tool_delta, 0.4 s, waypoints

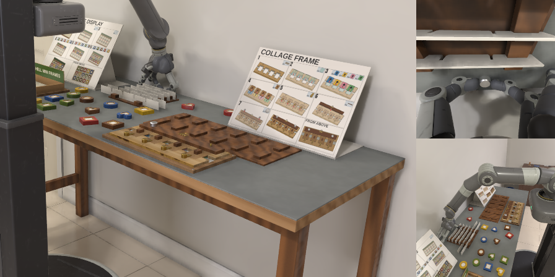R -151 533 2201, 13 96 26, -73 -8 68, 22, tips 0 -25 157, 30 123 158, 0 20 160, -30 123 158. Base. Camera 539, 2 32 95, 100 -6 0

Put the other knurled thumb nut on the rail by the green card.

R500501494500500500484t500503499i500487510m500495498r500487510 B500500500
